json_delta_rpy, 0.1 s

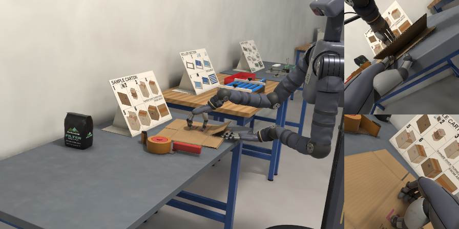R 626 -102 810, 10 2 -99, 99 13 11, 42, tips 16 17 124, 21 74 125, 4 74 125, -12 75 122, -27 77 109. L 403 -71 731, 44 -6 -90, -89 12 -44, 48, tips 72 -85 72, 27 -144 97, 4 -151 105, -18 -144 98, -38 -123 85. Base. Camera 373 1938 1446, 18 -95 -27, -98 -20 7

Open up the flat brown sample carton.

{"right": {"grip": 0.50}, "left": {"position": {"x": 0.1, "y": 0.1, "z": -0.4}, "grip": 0.55, "thumb": {"thumb_x": 1.5, "thumb_y": 2.7, "thumb_z": 0.2}, "middle": {"middle_x": -0.1, "middle_y": -2.1, "middle_z": -2.2}}}
